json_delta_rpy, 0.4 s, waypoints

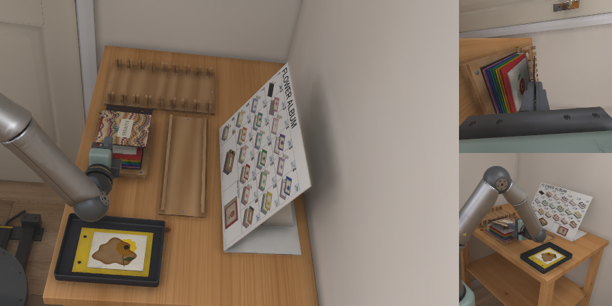R 470 108 93, 2 99 -16, 0 16 99, 2. Camera 633 -842 1093, 10 69 -72, 99 -1 13

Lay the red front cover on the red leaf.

{"arm": {"position": {"x": -11.7, "y": 2.5, "z": -5.2}, "rotation": {"roll": 0.0, "pitch": 0.0, "yaw": 1.8}, "grip": 0.00}}
